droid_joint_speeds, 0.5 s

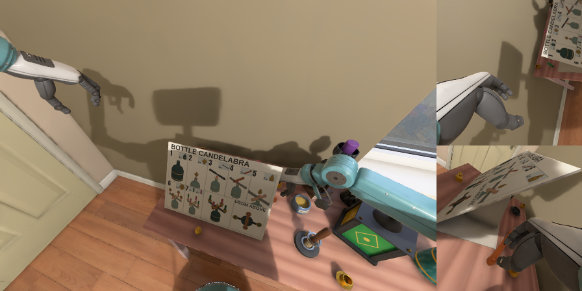R joints 41 60 -47 116 66 -54 -6, 458 -221 75, 0 0 -100, 64 77 0, 30, tips 15 24 125, 21 69 126, 4 69 126. L joints 77 59 -25 100 77 -95 -24, 541 376 383, 23 23 -95, -70 71 0, 50, tips 15 -14 125, 21 -79 125, 4 -80 125. Torso joints 240. Base. Head 0 44. Camera 178 0 577, 72 0 -69, 0 -100 0

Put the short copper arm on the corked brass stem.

[0.30, -0.27, -0.08, -0.45, 0.58, -0.32, -1.03, 0.68, 0.000, 0.000, 0.000, 0.000, 0.000, 0.000, 0.000, 0.000, 0.000, 0.00, 0.00, 0.00, 0.00, 0.00, 0.00, 0.00, 0.48, 0.000, 0.000, 0.000, 0.000, 0.000, 0.000, 0.000, 0.000, 0.000, 0.000, 0.000, 0.000, 0.000, 0.00, 0.00]
